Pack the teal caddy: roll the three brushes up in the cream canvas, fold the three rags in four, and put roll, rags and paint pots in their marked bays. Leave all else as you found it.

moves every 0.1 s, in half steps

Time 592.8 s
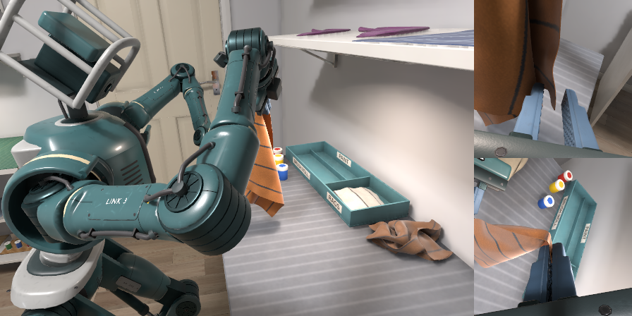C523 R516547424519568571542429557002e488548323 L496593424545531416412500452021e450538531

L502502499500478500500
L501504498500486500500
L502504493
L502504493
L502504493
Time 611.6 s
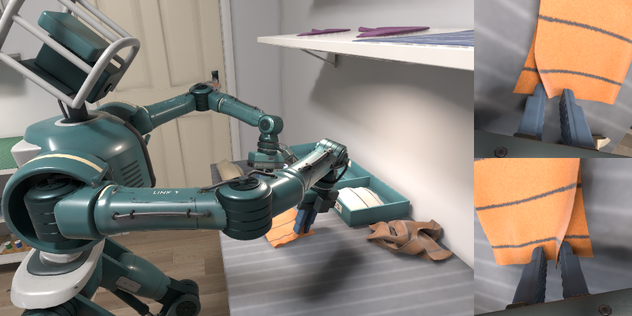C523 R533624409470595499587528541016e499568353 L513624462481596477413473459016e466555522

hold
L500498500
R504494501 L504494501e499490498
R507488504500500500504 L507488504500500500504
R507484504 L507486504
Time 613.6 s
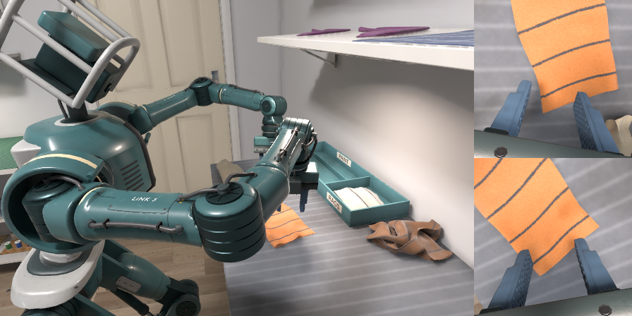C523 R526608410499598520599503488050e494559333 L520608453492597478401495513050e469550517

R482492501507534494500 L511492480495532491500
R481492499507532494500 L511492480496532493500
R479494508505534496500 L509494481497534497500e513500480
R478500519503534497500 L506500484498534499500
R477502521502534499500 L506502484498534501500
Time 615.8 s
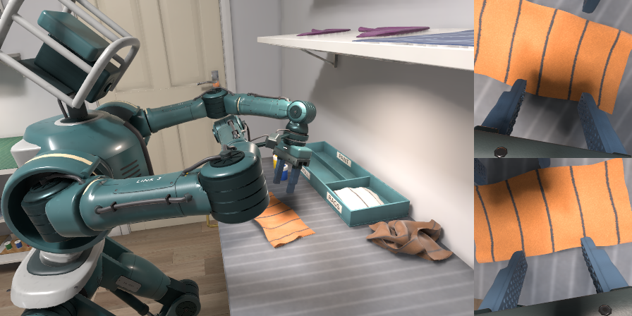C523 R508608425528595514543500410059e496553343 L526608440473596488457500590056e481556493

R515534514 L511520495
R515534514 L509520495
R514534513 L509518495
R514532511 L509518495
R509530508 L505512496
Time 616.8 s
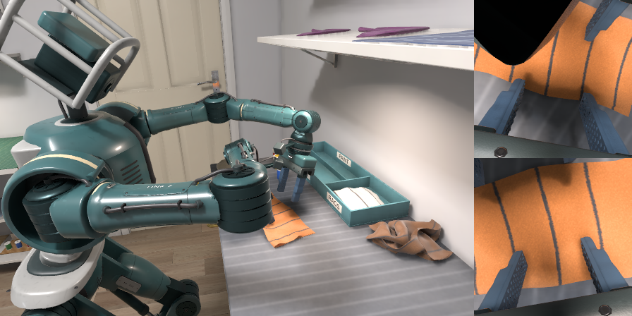C523 R513624429528595513543500410059e498560348 L529614438473596488457500590059e482559489

R501512502
R500510500
R500510500501500502500
hold
hold
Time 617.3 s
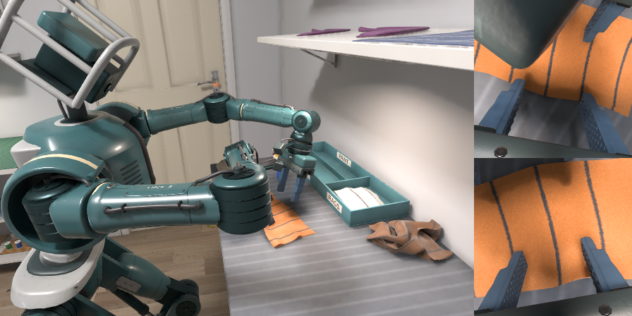C523 R513626429528595513543500410059e498561348 L529614438473596488457500590059e482559489

R498508499
R495508497
R493508496 L500500500
R490508495
R488508495
R488508495
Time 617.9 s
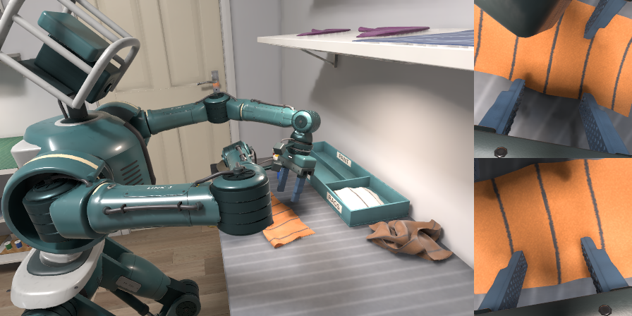C523 R512626429529595514544500410059e498561347 L529614438473596488457500590059e482559490

R488508495
R489508493
R489508493
R490508495
R493508496
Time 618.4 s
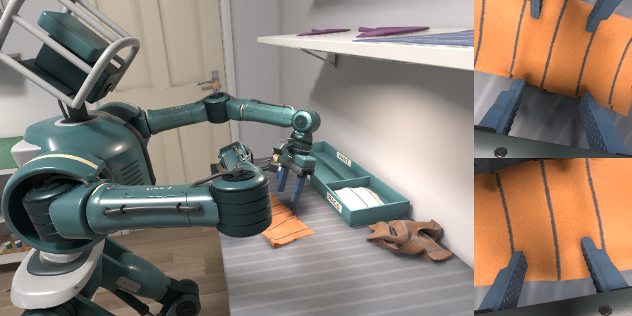C523 R510626428529595514544500410059e498561346 L529614438473596488457500590059e482559490

hold
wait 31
R493508496 L498504499500502500500
R490508495 L495508497500504500500
R490508495 L494510495500506500500
R490508495 L494508495
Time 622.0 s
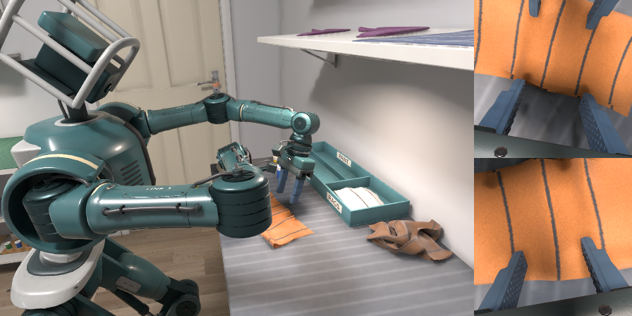C523 R509626427529595514544500410059e498561346 L528615437473596488459500591059e482559490

R488508493 L494508495500504500500
R488506493 L495508497500504500500
R490506495 L494510495500504500500
R490506495 L494508495500504500500
L498504499500504500500
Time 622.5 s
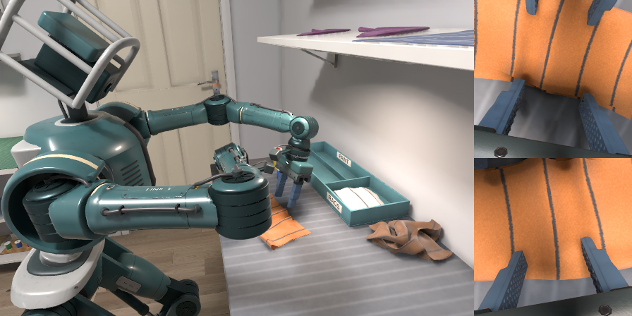C523 R507626426529595514544500410059e498561345 L527618436473596489463500593059e482560490

hold
hold
L499508496500502500500
L496516493499504498497
L493518492499504498500
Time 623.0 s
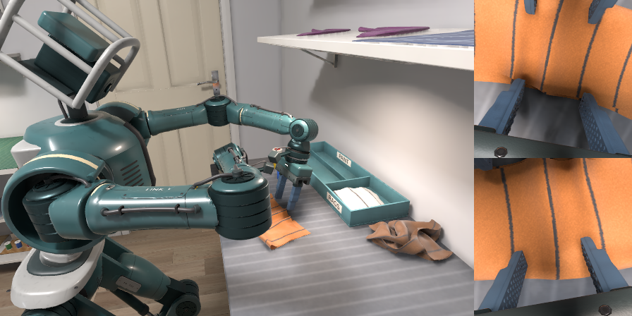C523 R506626426528595514544500410059e498561345 L526619435473596490465500594058e483561489

L496518493499504498500
L496518493502504499500
L496516493502504499500
R498508499 L497514497
L499512498
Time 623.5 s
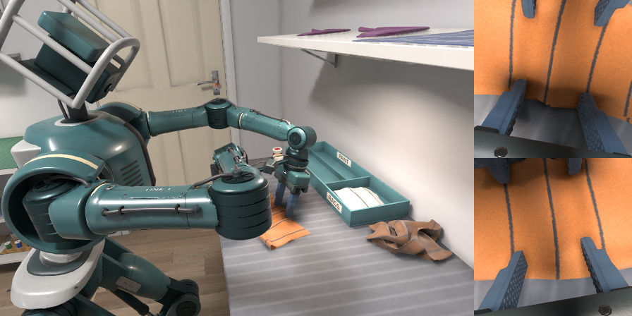C523 R506626426528595514544500410059e498561345 L525624434474596491468500595056e483563489

L500510500
R499510498 L500510500500500500497
R500510500 L500510500500500500509
L499514498
hold
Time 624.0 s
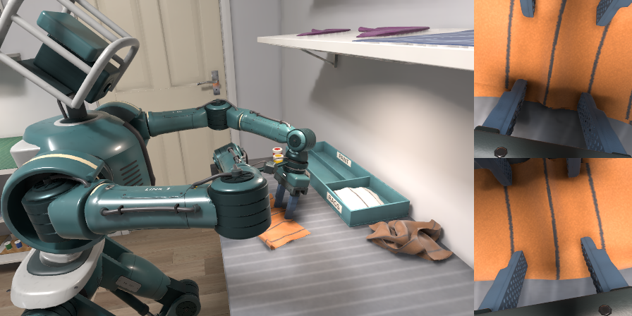C523 R506626426529595513543500410059e498561345 L525625434474596492468499595055e483564489

L500514500
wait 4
R500510500501500502490 L500514500498500501490
hold
hold
R498510501501500504497 L499514498498500501497
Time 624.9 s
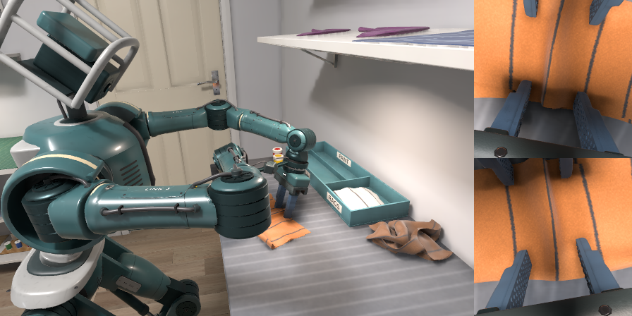C523 R507626426529595513543499410049e498561345 L525625434474596492468499595046e483564489

hold
hold
R499510502502500501490 L499514498498500499490
R499510502502500501490 L499514498498500499490
R498510501501500502496 L501514496498500501496
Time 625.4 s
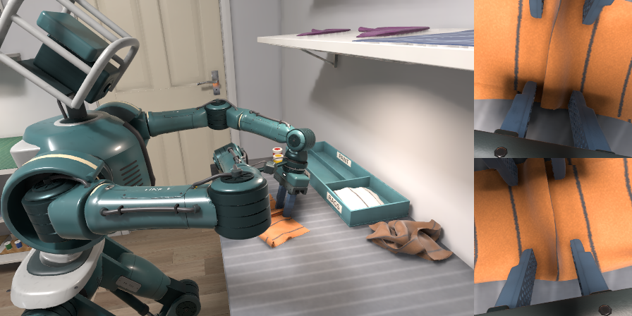C523 R507626426529595513543499410038e498561345 L525625434474596492468499595036e483564489

hold
hold
hold
R498510501501500504490 L499512498498500501490
R498510501501500504490 L499512498498500501490
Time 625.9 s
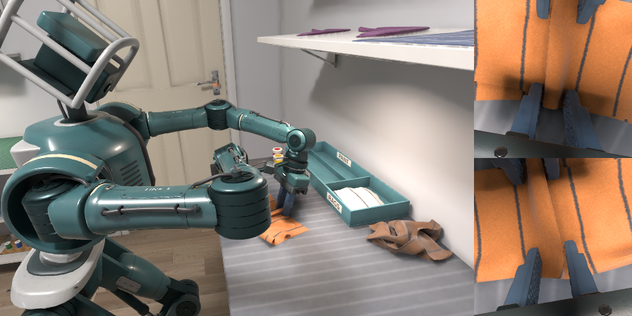C523 R507626426529595513543499410026e498561345 L525625434474596492468499595024e483564489

R499510502501498502495 L501512496498502501496
hold
L501512496498500499500
hold
R498510501501500504490 L501512498498500501490
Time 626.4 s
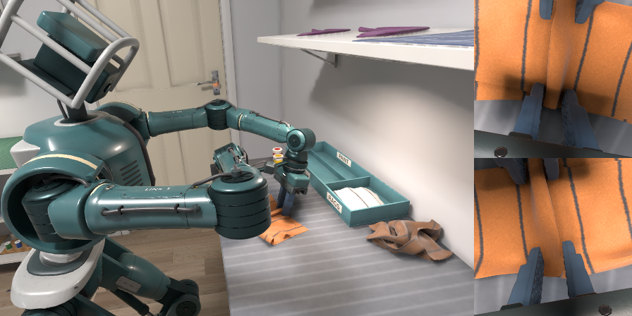C523 R507626426529595513543499410018e498561345 L525625434474596492468499595017e483564489

R498510501501500504490
R498510501501500502496 L499512496498500501496
hold
L501512496
hold
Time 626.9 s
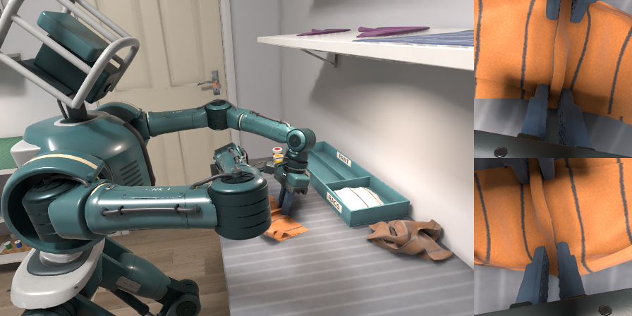C523 R507626426528595514543500410011e498561345 L525625434474596492468499595012e483564489

R499510498501500502494 L501512496498500501494
R499510498501500502494 L501512496498500501494
R499510496 L501512496498500501495
L501512496498500499495
L501512496498500499495
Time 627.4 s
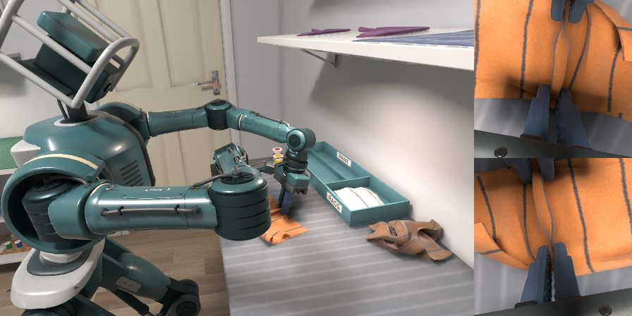C523 R507626427528595515543501410005e498562345 L525625434474596492468499595008e483564489

R499510496496500501490
hold
hold
R499510496499498502500
hold
hold
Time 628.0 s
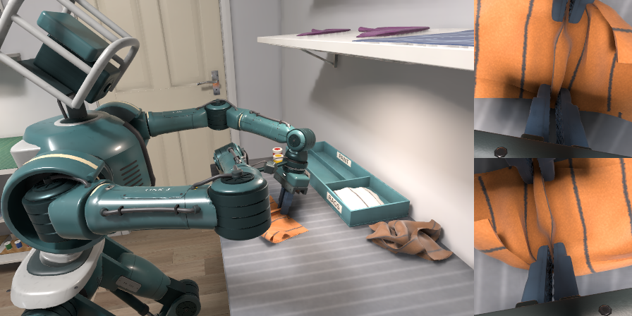C523 R507626427528595514543501410004e498562345 L525625434474596492468499595008e483564489

hold
hold
L501510496
R499508496 L501508496
R499506496 L501506498e500494500
L499504498
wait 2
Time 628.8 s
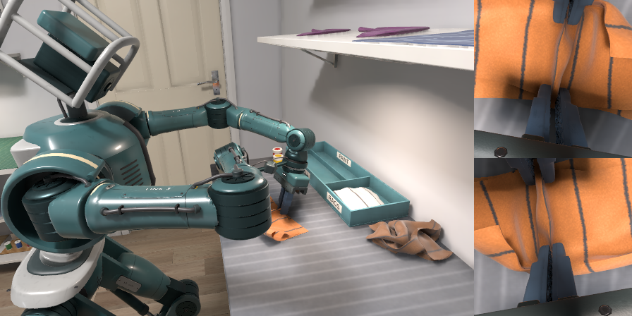C523 R507625427528595514543501410002e498561345 L525625434474596491468500595007e483563489

L502504499
hold
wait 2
R498498499498502501500 L500496500500498500500
R497488497498504501500 L502486499500496500500
R498482499498504501500 L502480499500494500500
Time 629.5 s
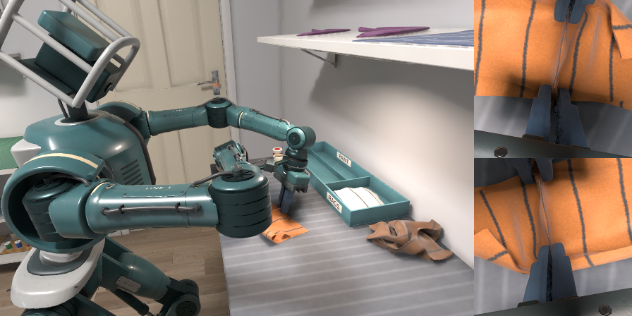C523 R507624426528595513541500409002e498560345 L525623434474596491466500594007e483562489

R500480500500504500500 L502478499500494500500
R500480500501504502500 L500478500500494500500
R498478499501504502500 L500478500500494500500
R498474501 L501474502500496500500
R500468500 L501468502500498500500
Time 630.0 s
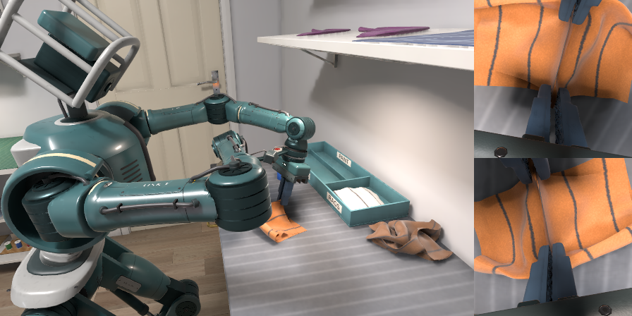C523 R506617427528595513539501408002e498557345 L525616434474596490462500592007e482560490

R500464500e496474501 L502464499500498500500
R499464498498498501500 L502464499
R499466498 L500466500500498500500
R499466498500498500500 L500466500e496480501
R500464500 L501464502e496476499
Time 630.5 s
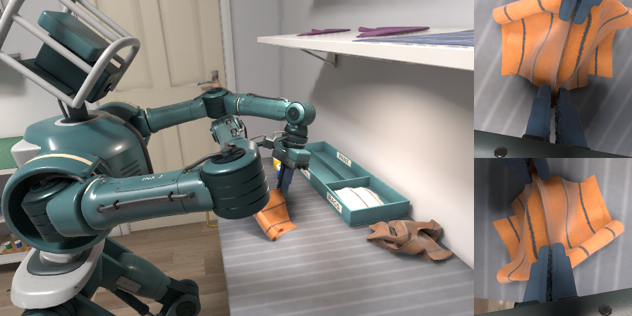C523 R507607426528595513540500408002e497552344 L525606434475596489460500592007e482555490

R500466500 L501464502500498500500
R500466500500498500500 L500466500
R499466498 L501464502
R499464498 L500464500500498500500
R499466498 L500468500
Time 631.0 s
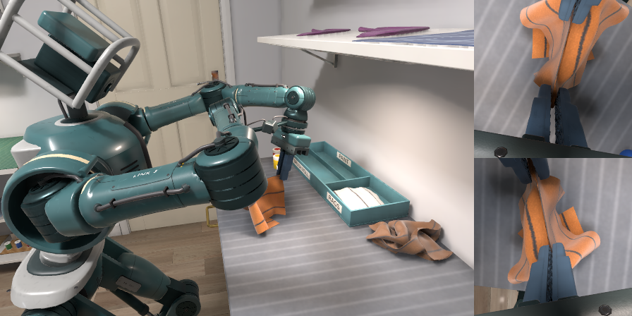C523 R507598426528595513541501409002e496547344 L524597434475596489459500591007e481550490

R500480500 L502480499
R500494500500498500500
L501500502
hold
hold
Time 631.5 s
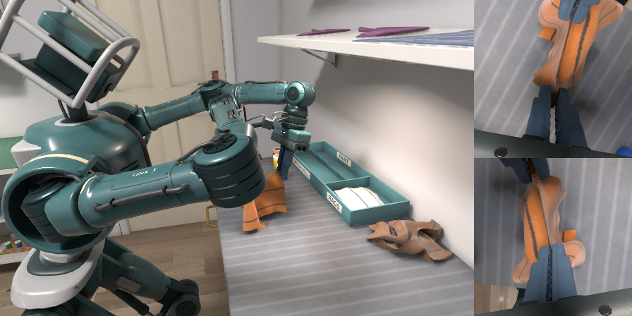C523 R507596426528595513542500409002e495546344 L525595434475596489459500591007e481549490

hold
hold
hold
hold
hold
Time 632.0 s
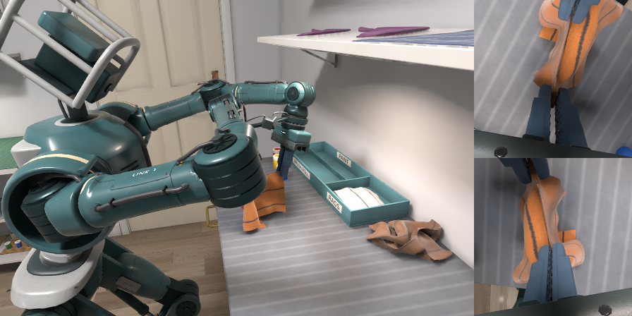C523 R507596426528595513542500409002e495546344 L525595434475596489459500591007e481549490

hold
hold
hold
hold
hold
hold
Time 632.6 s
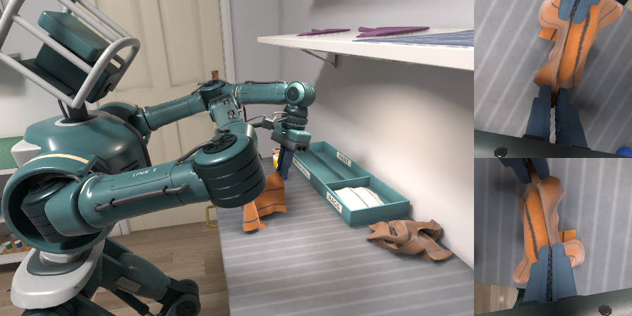C523 R507596426528595513542500409002e495546344 L525595434475596489459500591007e481549490

R500500500500500500511
hold
hold
R500500500
R500500500500500500513
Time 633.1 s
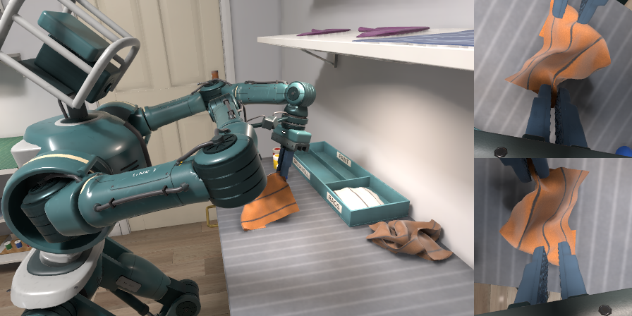C523 R507596426528595513542500409013e495546344 L525595434475596489459500591007e481549490

hold
hold
hold
R498496494500498500500 L500500500501502498500
R496484480501486498500 L498498501503506491500
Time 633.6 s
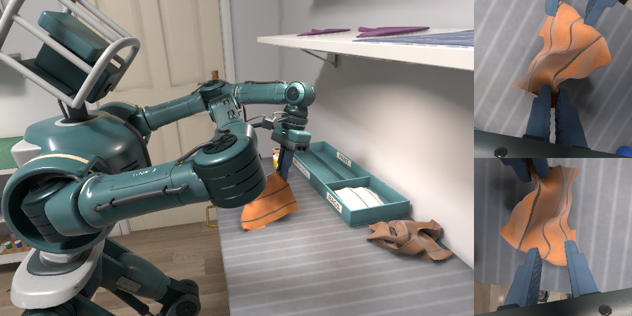C523 R506595426528595513542500409026e495546343 L525595434475596489459500591007e481549490

R496472466503476495500 L496494501505508482500
R494468460503474495500 L496492501506510479500e489474518
R492470461503474495500 L494492502507510481500
R492470461503472495500e476498440 L494494502509510481500
R497472461505472494503e473498443 L494490502506512479500
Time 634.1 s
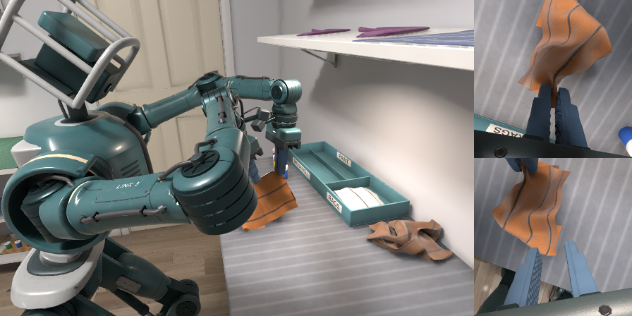C523 R505587415528593523563500422026e490546328 L523593435492600497468500595007e478543494

R503480468508476493500e476514447 L493484504504514478500
R509490472510478493504e476522449 L490482507503516476500
R512494476510478493500 L488480508501518475500
R510492476510478493503 L485480506501520477500
R509492474512478492500 L487480506501520477500
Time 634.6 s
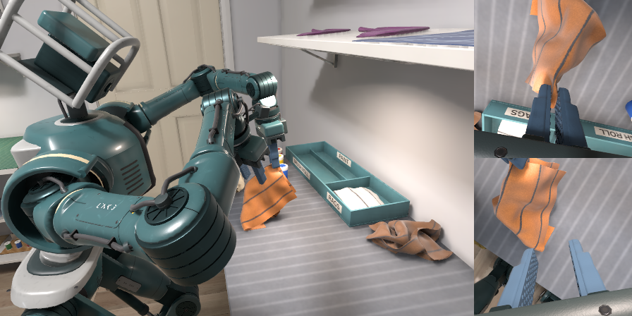C523 R506584408527589536578502437035e483551314 L521589436512599499482503598007e473538502

R509492474512478492503 L487478506501518477500
R509492474512478492500 L487478506503518476500
R509492474510478493503 L487478506503518476500
R509494474510478493500 L487480506501518477500
R509492474512478492503 L487478506501518475500
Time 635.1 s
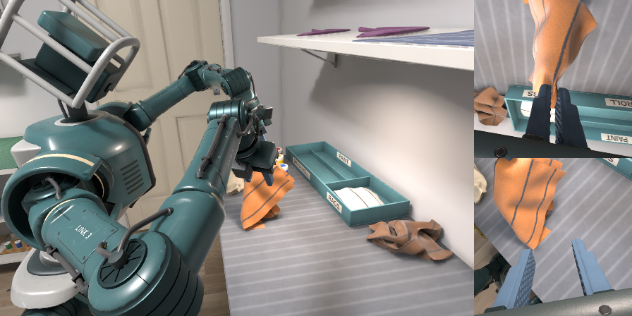C523 R509582401523582553590502457041e474558303 L517583438537593497502502600007e467535510

R509492474512478492500 L485478506501518475500
R510494476512478492500 L485476506501518477500e473490529
R511500486513478494500 L484474509498522480500e467494537
R511506495512478499500 L483470511495524483500
R512508497513478500500 L483468511491526484500
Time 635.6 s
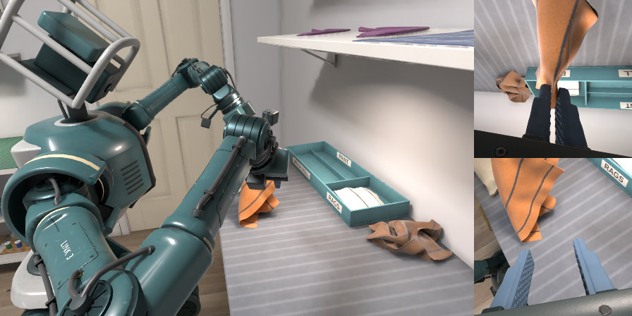C523 R511581396514574566598501478044e468563297 L513576441554583487522501597007e459534520

R512506497514478498500 L480470510490526482500
R512508497514478498500 L480470510492526481500
R512508497513478500500 L480468510493526483500
R510508497513478500500 L481468512491526484500
R509508495514478498500 L478468511491526484500
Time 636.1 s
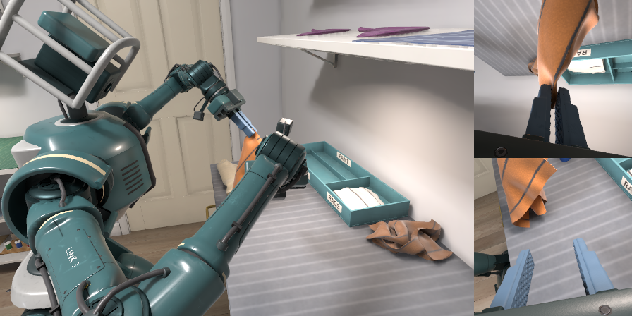C523 R514583395499564577600502499044e468568297 L507567443561572465547503588007e448540533

R511506495514478498500e506512505 L478468511493526483500
R511506495515478500500e511510509 L480468510492526481500
R509508495513478500500 L478470511492526481500
R509508495512480499500 L480472510494522485500
L489484505496512493500
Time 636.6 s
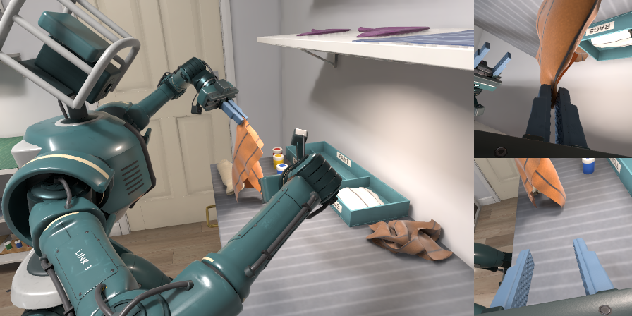C523 R517585393483554583598500520044e471572300 L501558446561558446567500575007e437547542

R502502499502496499500 L498496501
R500500500
hold
hold
hold
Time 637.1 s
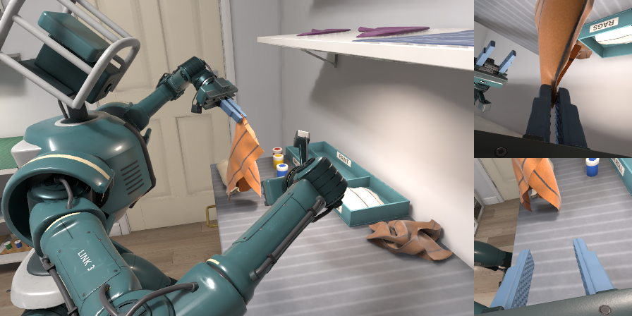C523 R517585393481553583598500522044e472573300 L501558446560558445568500574007e436548542

hold
hold
hold
hold
hold
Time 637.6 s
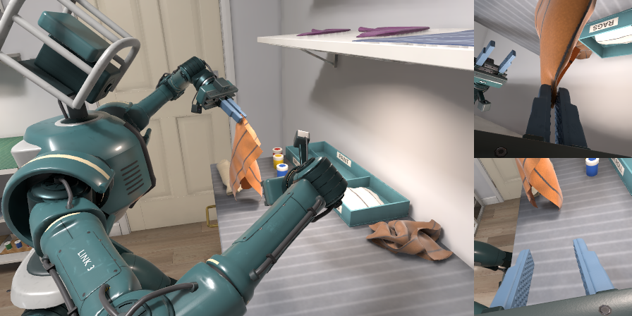C523 R517585393481553583598500522044e472573300 L501558446560558445568500574007e436548542

hold
hold
hold
hold
hold
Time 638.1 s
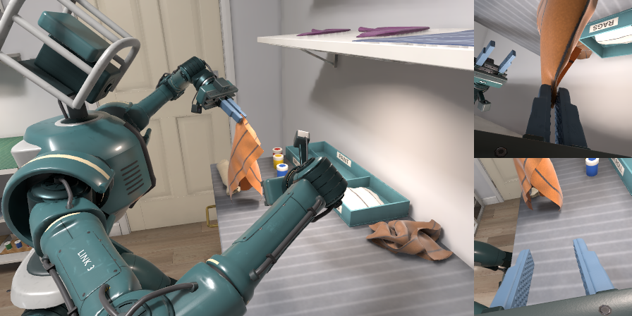C523 R517585393481553583598500522044e472573300 L501558446560558445568500574007e436548542

hold
hold
hold
hold
hold
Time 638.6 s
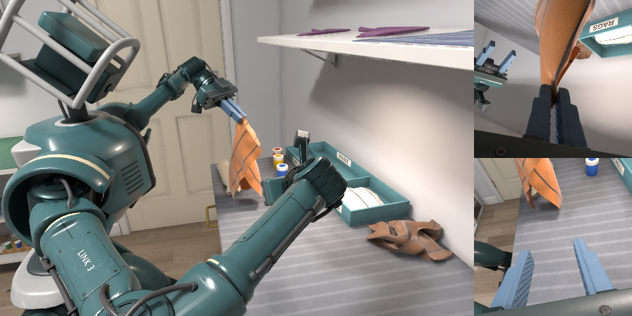C523 R517585393481553583598500522044e472573300 L501558446560558445568500574007e436548542

hold
hold
hold
hold
hold
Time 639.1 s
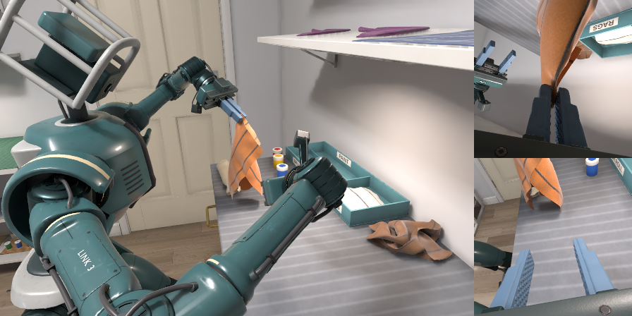C523 R517585393481553583598500522044e472573300 L501558446560558445568500574007e436548542

hold
hold
R500494521500492500497
R500486542498482501500
R502484549498476501500
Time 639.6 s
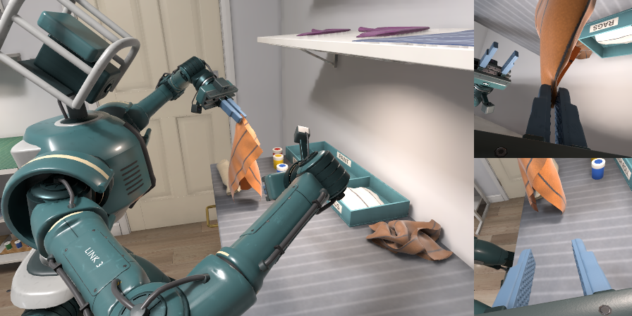C523 R517584398476553581596500528041e476573304 L501558446560558445568500574007e436548542

R502484548499476498497
R500484548499478498500
R500484548500478500500
R502486548500478500500e538488558
R502484548500478500496e537484562
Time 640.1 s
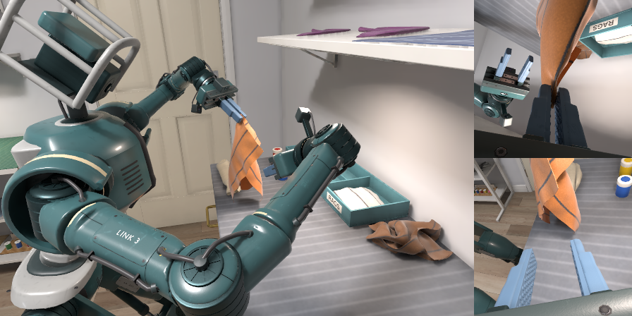C523 R518580411459554573587500549038e489571320 L501558446560558445568500574007e436547542

R502484548498478499500e534482565
R501486546498480499500e529482562
R493490540500488500500
R484496532
R479496529
